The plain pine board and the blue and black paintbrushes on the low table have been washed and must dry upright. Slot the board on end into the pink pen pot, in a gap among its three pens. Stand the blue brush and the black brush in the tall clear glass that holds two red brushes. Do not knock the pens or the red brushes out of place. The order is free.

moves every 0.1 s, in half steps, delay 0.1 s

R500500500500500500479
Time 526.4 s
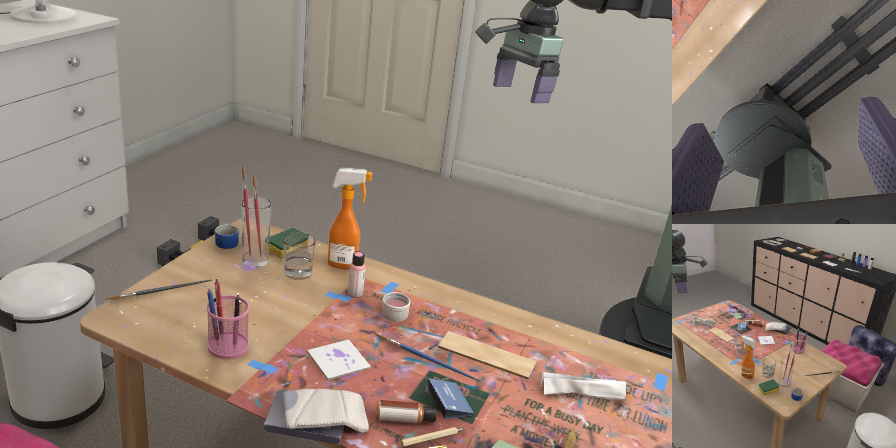C528 R594605577493600495453501588094e622556579

R500500496500496500500
R501500490503492501500
R500500481504484500500
R499500472504476500500
R499500465507472500500
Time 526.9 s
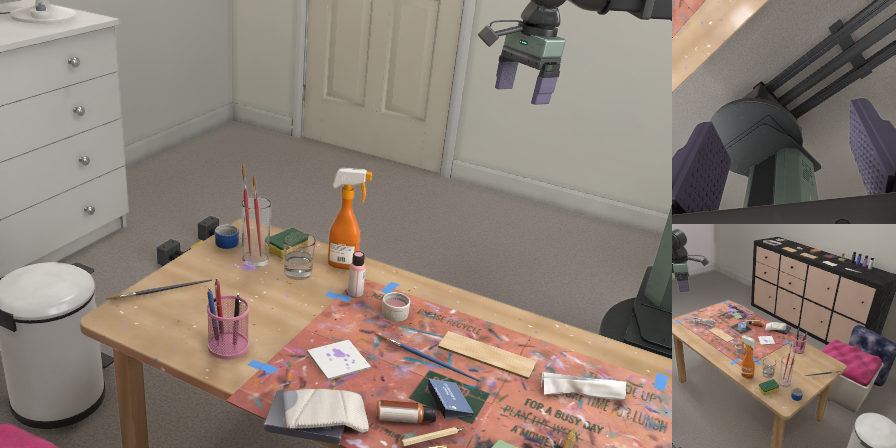C528 R594605574493600497445499583076e622556577

R501500461508468502500
R501500457507464500500
R501500457507464500500
R499500458509466499500
R499500458509464499500
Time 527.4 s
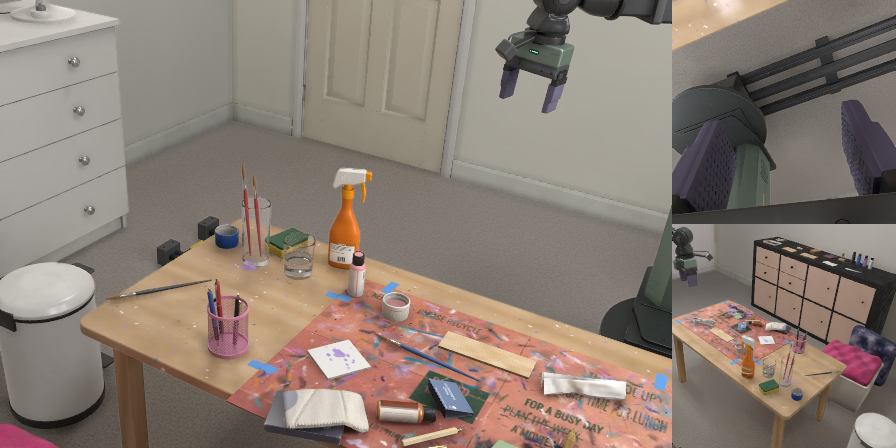C528 R594605561493600503419493558073e622556563

R498500456508464502500
R499498458508466502500
R499500458507466500500
R499500458507464500500
R499498458507464500500
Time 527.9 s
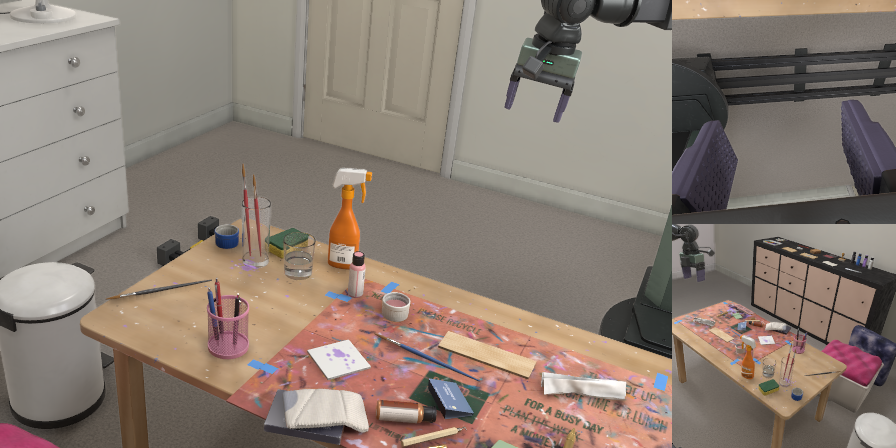C528 R593604549490599509404488526073e622556551

R499498458509466499500
R498498456509466499500
R498498456507464500500
R499498458507464500500
R499498458507466500500
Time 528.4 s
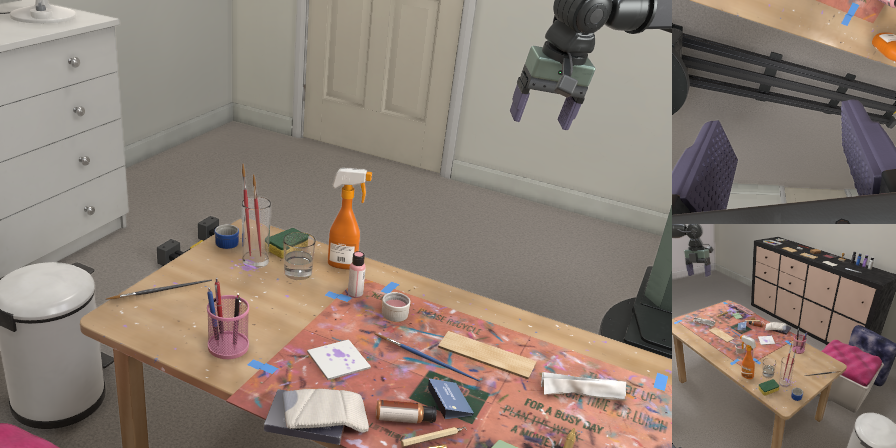C528 R593604538487598513401488494073e623556542

R498498456508464502500
R498498456508464502500
R499498458509466499500
R498498456509466499500
R500498455507464500500
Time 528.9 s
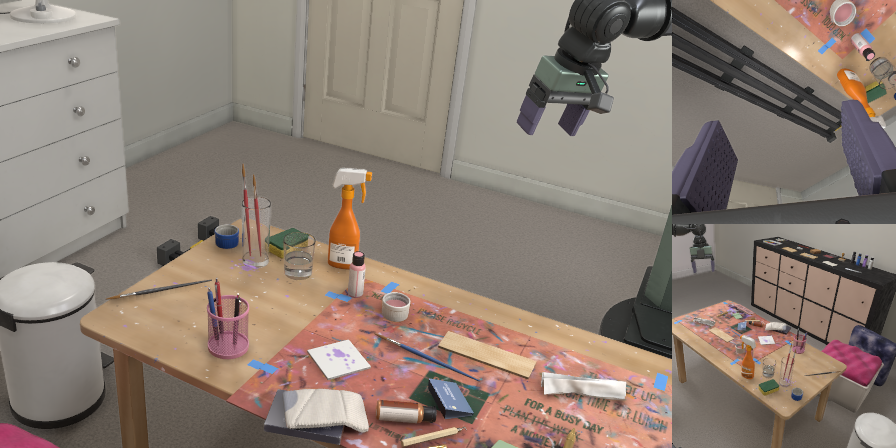C528 R593603525481597516410490457073e624556528

R498498456507464500500
R498498456509466499500
R498498456510466501500
R498498456508464502500
R500498455507464500500
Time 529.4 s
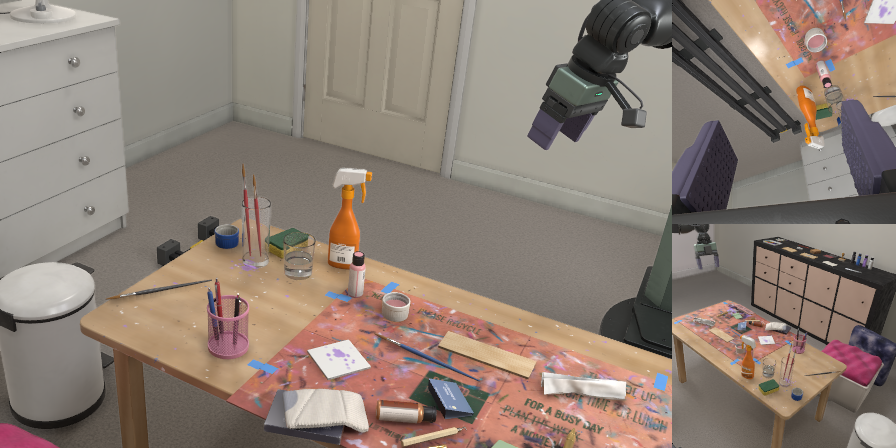C528 R592602512475595517431495428073e625556517

R499498458507468500500
R498496463507470500500
R499498472504476500500
R500498478504484500500
R500500488503490501500
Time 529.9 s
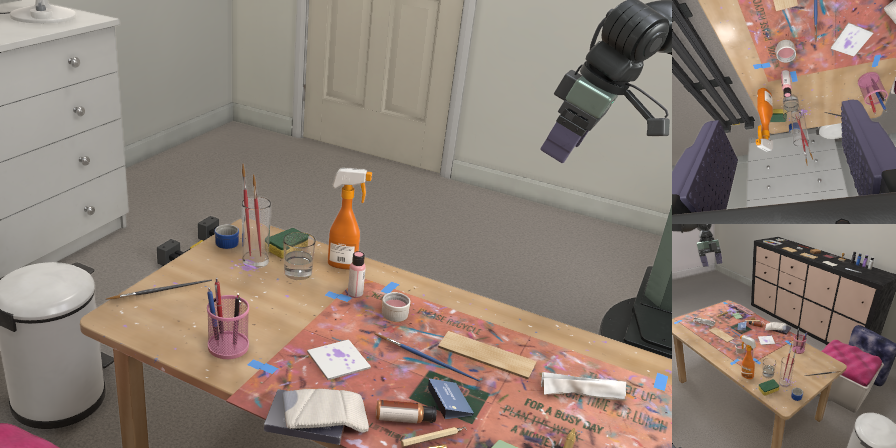C528 R592602503471594516451500413073e626556510

R500500496
hold
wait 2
R500502500
R500508500
R500514500e500514500
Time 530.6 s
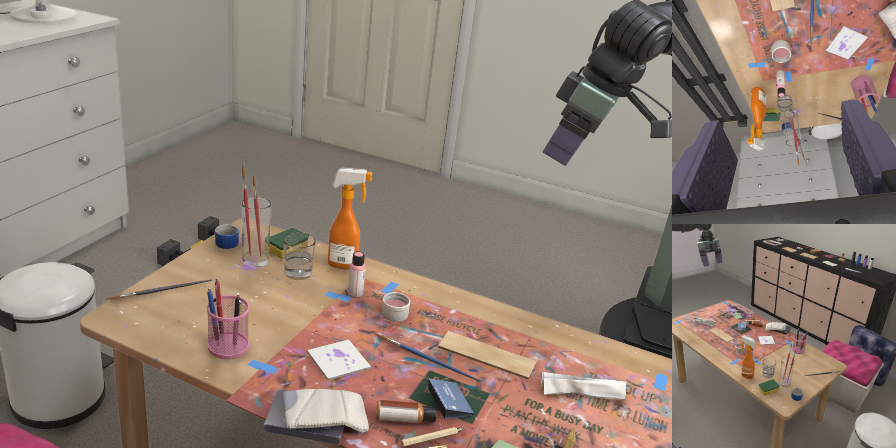C528 R592602502470594516453500412073e626556509

R500522500e500522500
R500530500e500530500
R500536500e500536500
R500542500e498538501
R500546500e498542501
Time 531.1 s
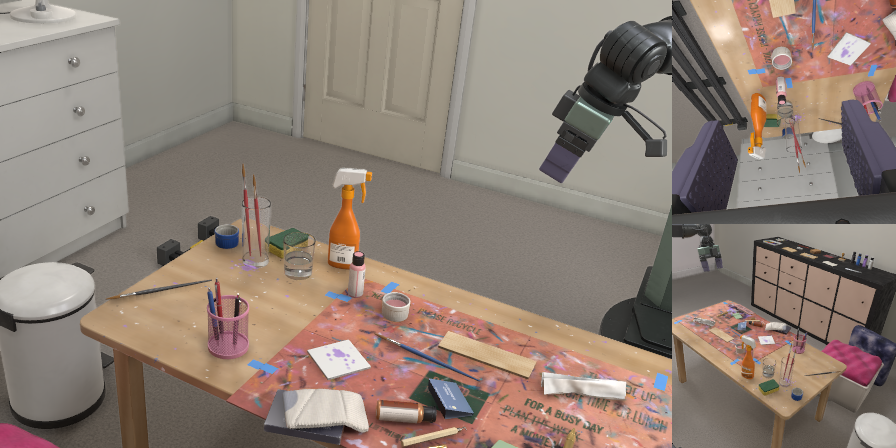C528 R592611502471594516453500412073e626565509

R500552500e496542500
R500556500e494542502
R500556500e496542500
R500554500e498542501
R500554500e500542500
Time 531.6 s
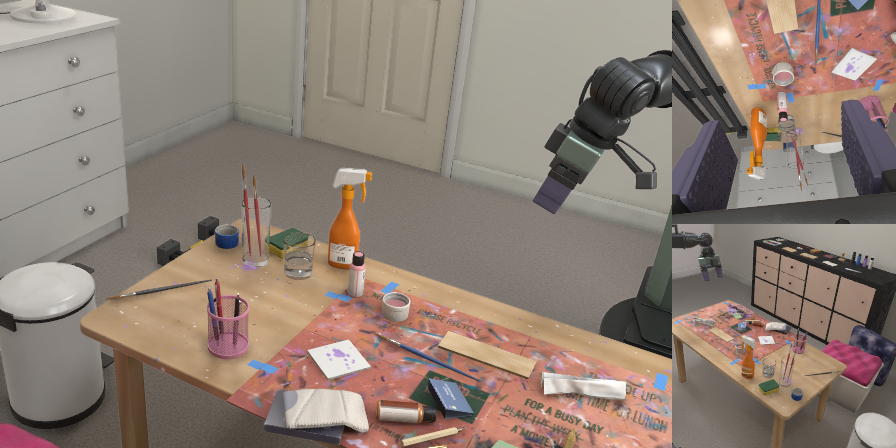C528 R592623502472595515453500412073e626575510

R500554500e500542500
R500552500e500542500
R500552500e500542500
R500554500e498542501
R500554500e498542501
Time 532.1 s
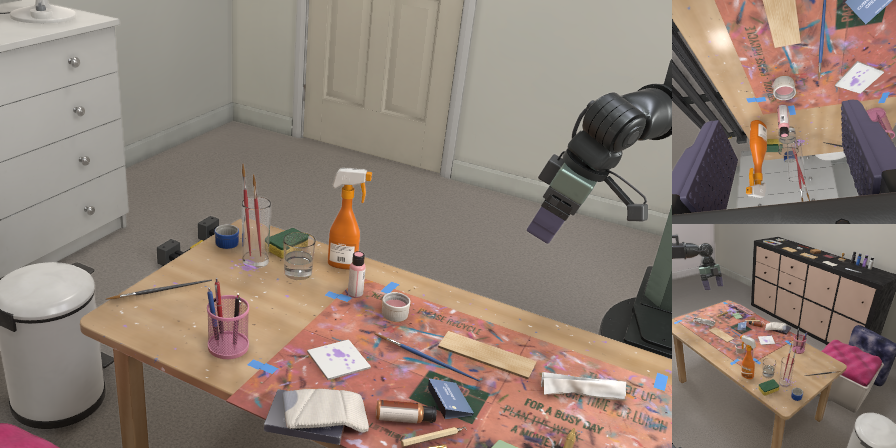C528 R592635502471595515453500412073e626588510

R500554500e498542501
R500554500e498542501
R500554500e498542501
R500554500e498542501
R500556500e498542501
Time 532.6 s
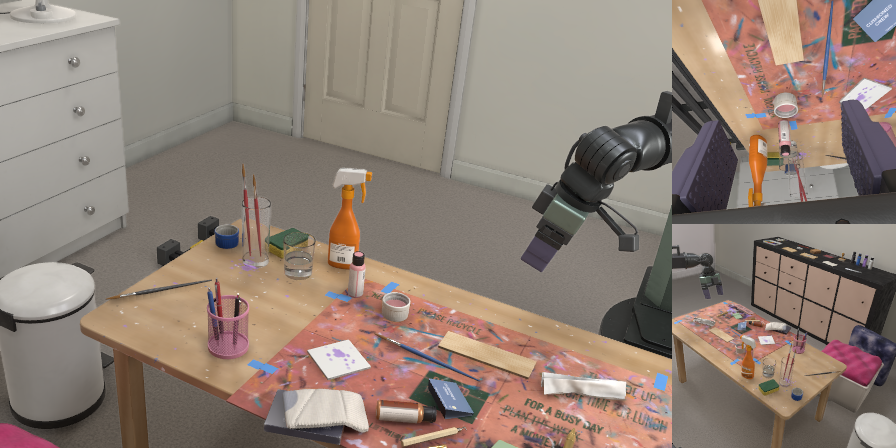C528 R592648502472595515453500412073e626600510

R500556500e498542501
R500556500e500542500
R500554500e500542500
R500554500e500542500
R500552500e500542500
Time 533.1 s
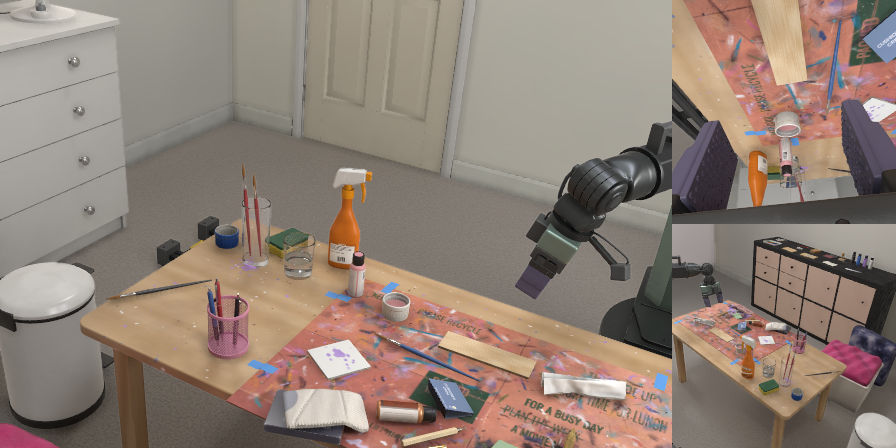C528 R592662502472595515453500412073e626615510

R500554500e500542500
R500554500e498542501
R500554500e498542501
R500556500e498542501
R500556500e500542500
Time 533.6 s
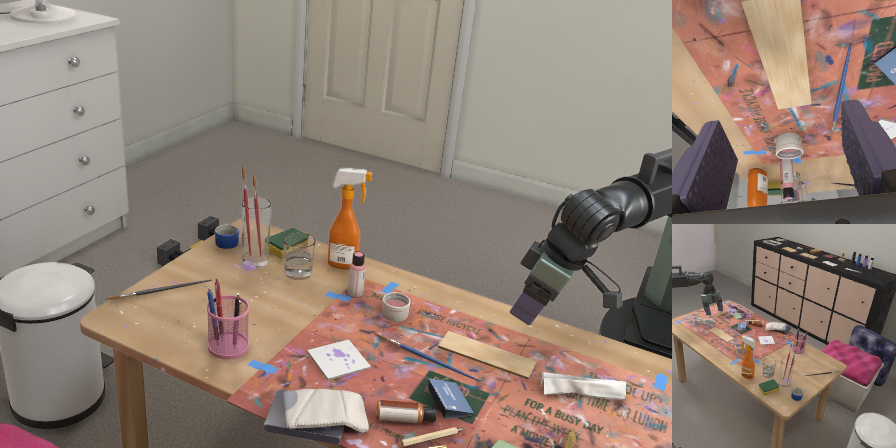C528 R592674502472595515453500412073e626628510

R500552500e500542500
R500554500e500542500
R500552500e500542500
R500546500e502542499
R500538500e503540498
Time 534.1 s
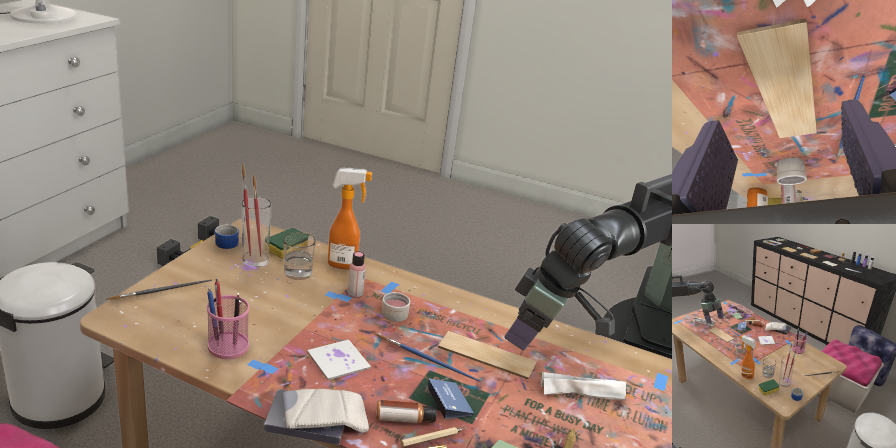C528 R592685502471595515453500412073e626638510

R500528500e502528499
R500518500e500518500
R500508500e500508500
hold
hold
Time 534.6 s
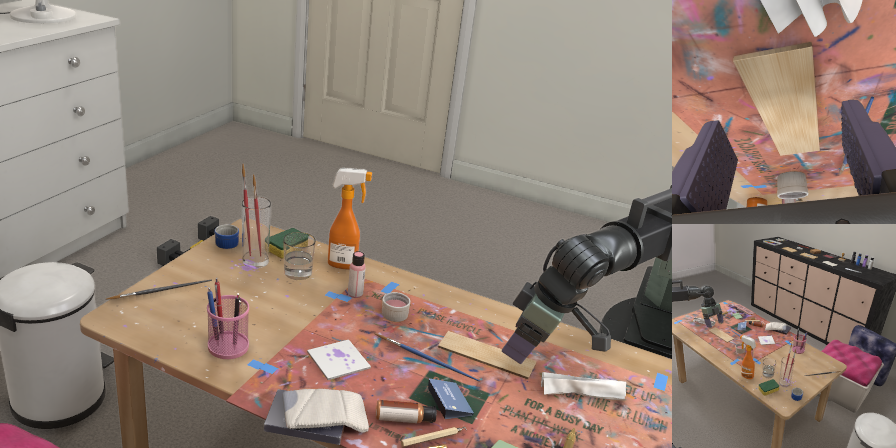C528 R592691502470594516453500412073e626645509

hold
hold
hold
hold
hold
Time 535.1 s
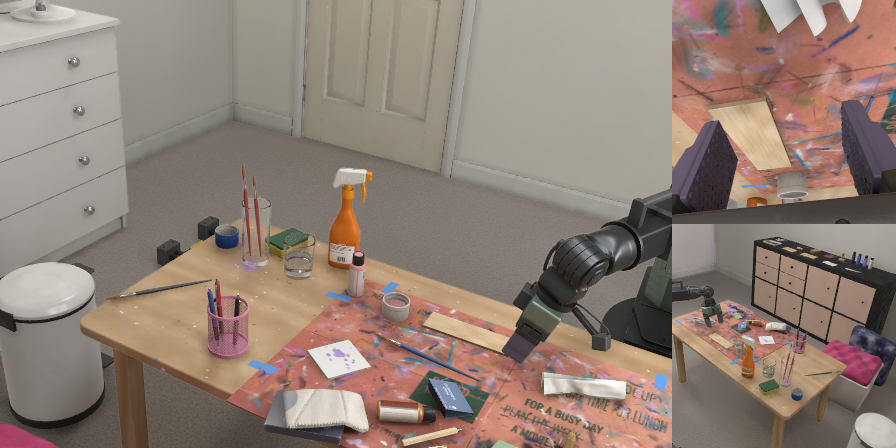C528 R592691502470594516453500412073e626645509

hold
R499500503
R496500512
R493500526500502500500
R488500544
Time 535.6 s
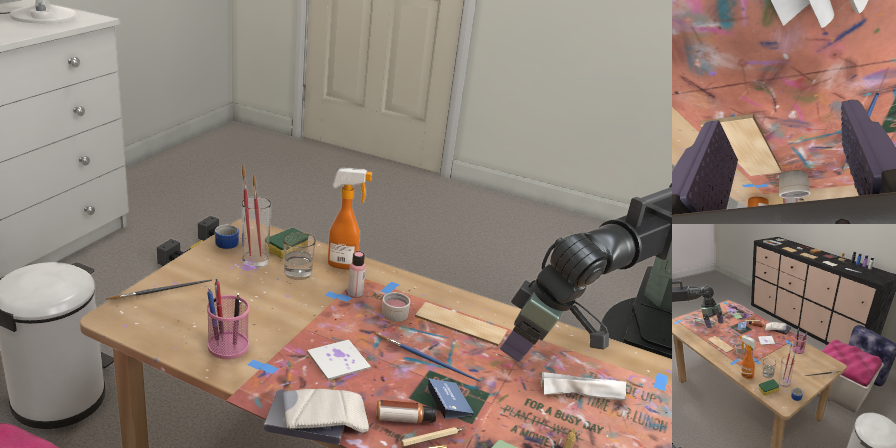C528 R591691504471594516452500412073e626645511

R482500557500502500500
R480500565500504500500
R481500562
R485500547
R490500533
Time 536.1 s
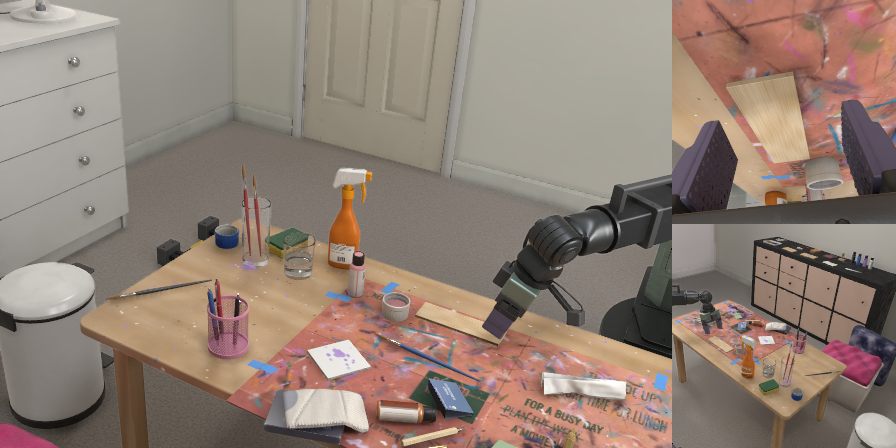C528 R586691521471594516451500413073e622645525

R495500518501502502500
hold
hold
R500502500
R500512500e499512498
R500526500e497526499
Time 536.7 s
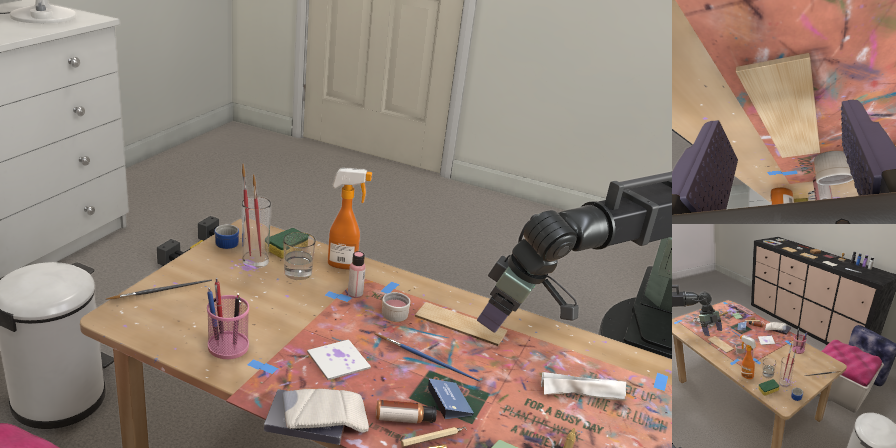C528 R585691524471594517450500414073e622646527

R500538500e497536499
R500542500e497540499
R500534500e497534499
R500516500e497516499
hold
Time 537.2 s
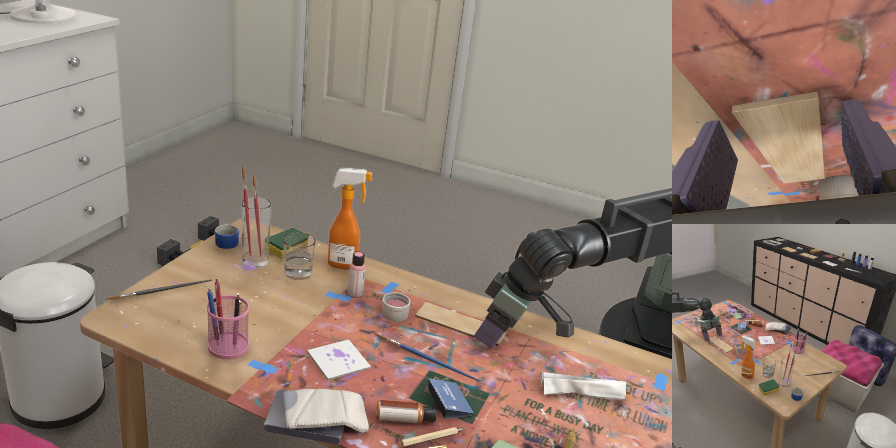C528 R585700524471594517450500414073e622655527

hold
R500500500499500498460
R500500500500500500460
R500500500500500500460
hold
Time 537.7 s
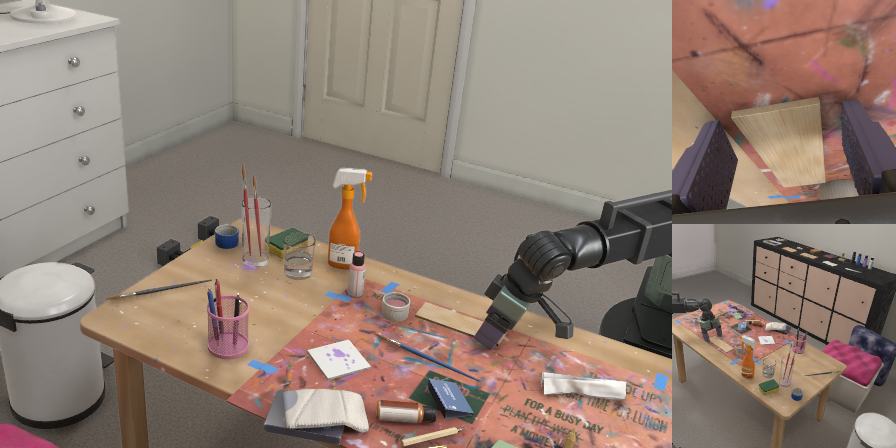C528 R585700524471594517450500414073e622654527

hold
R500500500500500500460
R500500500500500500490
R500500500500500500490
R500500500500500500490
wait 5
R500498500
R500490500e499490498
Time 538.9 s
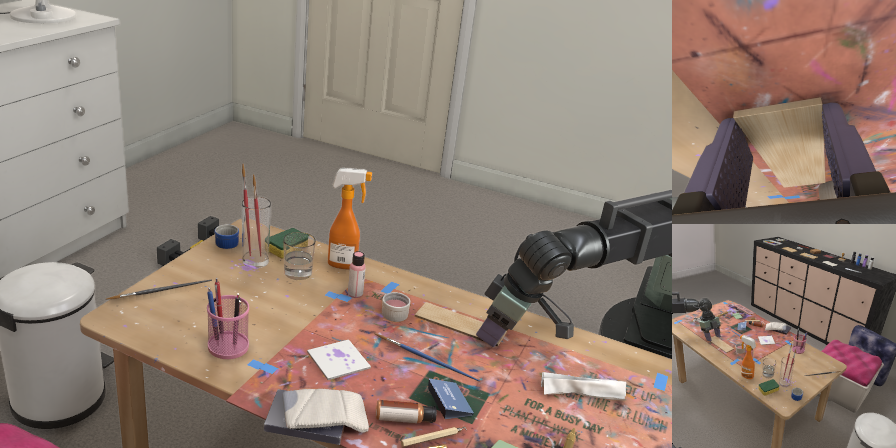C528 R585700524471594517450500413050e622654527

R500476500e499476498
R500462500e499464498
R500452500e501458497
R500444500e505456497
R500444500e503458498
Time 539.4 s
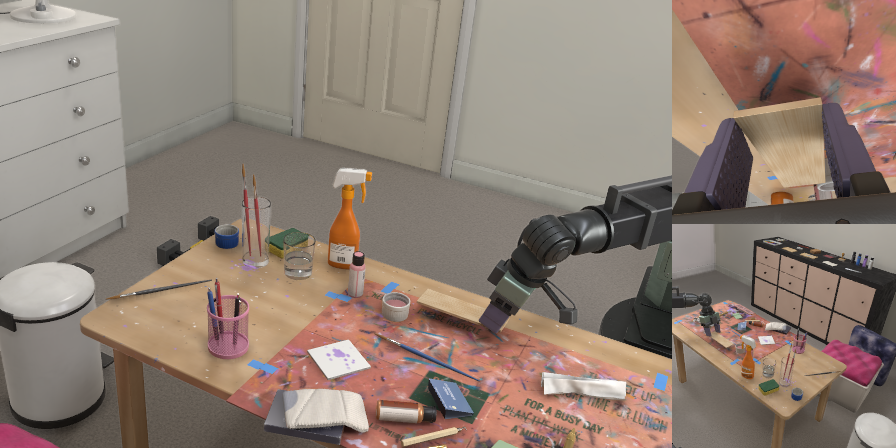C528 R585691524471594517450500414050e622647527

R500444500e501458497
R500448500e499458498
R500446500e499458498
R500446500e499458498
R500446500e501458497
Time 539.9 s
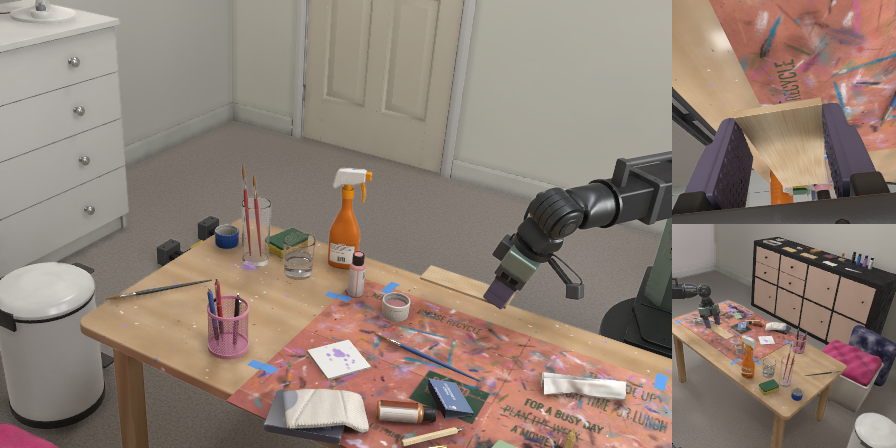C528 R585678524470594517450500413050e622632527

R500446500e499458498
R500448500e499458498
R500456500e496458500
R500470500e496470500
hold
